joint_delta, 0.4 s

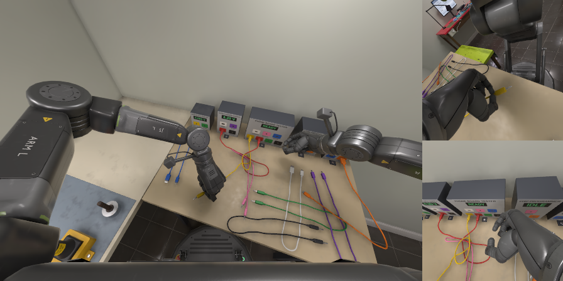R joints 103 82 -121 123 -116 37 -81, 416 -273 912, 5 67 -74, 83 -44 -34, 8, tips 17 30 107, 18 64 108, 6 44 74, -10 40 66, -22 39 59. L joints 92 19 -117 104 -58 55 107, 270 16 838, -4 13 -99, 78 62 5, 0, tips 17 -38 107, 19 -53 108, 7 -45 62, -10 -43 56, -22 -42 51. Torso joints 300. Base. Head 0 50. Camera 85 -2 1384, 61 0 -79, 0 -100 0

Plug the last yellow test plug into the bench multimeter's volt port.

R500500500500500500500501t500500500i500500500m500500500r500500499l501500499 L513473534432531652329500t501494496i501506496m500500500r500500500l500500500
